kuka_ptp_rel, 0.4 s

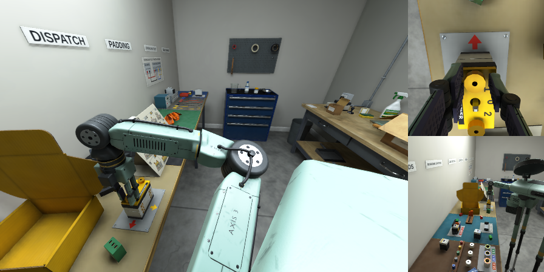R joints 80 104 -70 117 112 -100 -82, 605 -129 121, 0 0 -100, 84 55 0, 31. Torso joints 621. Base. Camera 216 -68 525, 57 -65 -50, -75 -66 0

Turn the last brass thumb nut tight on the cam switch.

PTP_REL {A1 0.59, A2 1.98, A3 -1.17, A4 -0.16, A5 1.21, A6 1.86, A7 -13.18}
GRIP(19.7)
